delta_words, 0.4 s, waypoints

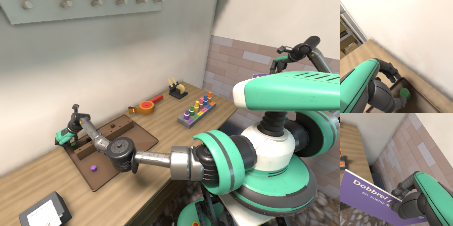R 595 375 805, 0 100 0, -1 0 100, 0, tips 15 39 124, 24 51 125, 5 52 125, -10 43 56, -22 42 51. L -538 656 549, -15 96 24, 90 3 44, 39, tips 15 -20 125, 24 -74 126, 6 -74 125, -10 -40 66, -21 -39 59. Base. Camera 717, 1 63 77, 100 -2 0

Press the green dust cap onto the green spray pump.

R right 1t503522490i496489495m500491495r500499500l500500500 L down 6 away 1 tipaway 0 close 1t500500500m500500500r500500500l501500500 B500500500
